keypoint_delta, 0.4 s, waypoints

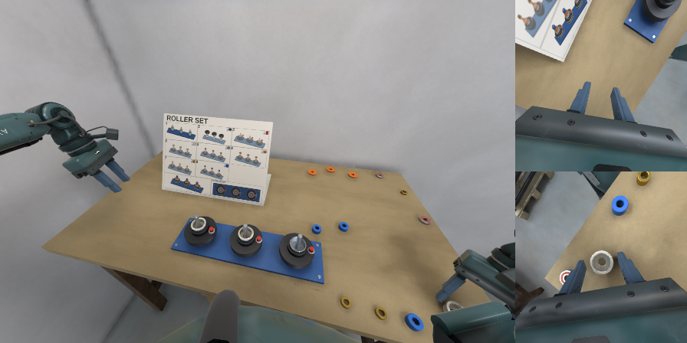R 443 466 108, -34 91 -26, -61 0 79, 58. L -416 346 388, 28 96 2, 7 0 -100, 38. Base. Camera 493, 0 61 79, 100 0 0

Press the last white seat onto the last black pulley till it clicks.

R500502500500500500500500500 L500500500500500500500500500 B500500500
